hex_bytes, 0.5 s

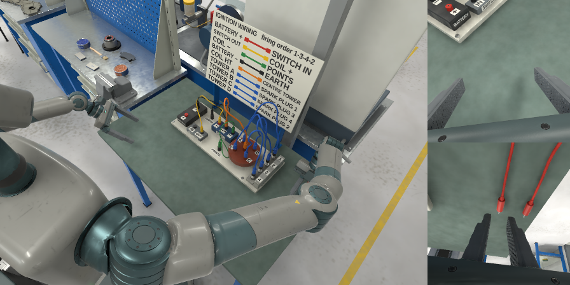R 316 952 433, -40 81 -43, 73 0 -68, 28. L -370 931 782, 70 71 1, 1 0 -100, 120. Base. Camera 1005, 0 80 61, 100 -1 0

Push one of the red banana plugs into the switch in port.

8D7802924802824808C2E8008008008008008000F8800800800
